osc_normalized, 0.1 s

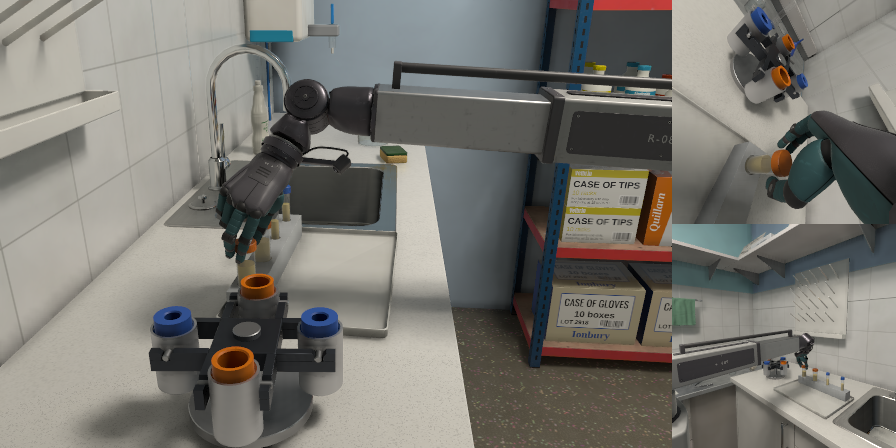R 844 19 115, 33 -12 -94, 35 94 1, 43, tips 15 19 122, 23 76 123, 6 77 123, -9 31 79, -18 32 70. Base. Camera 691 819 465, 2 -93 -37, -100 -2 0

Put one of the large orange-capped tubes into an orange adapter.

[0.000, 0.000, 0.000, 0.000, 0.000, 0.000, 0.18, -0.001, 0.023, -0.001, 0.000, -0.019, 0.000, 0.000, -0.021, -0.001, 0.000, 0.000, 0.000, 0.000, 0.000, 0.000, 0.000, 0.000, 0.000]
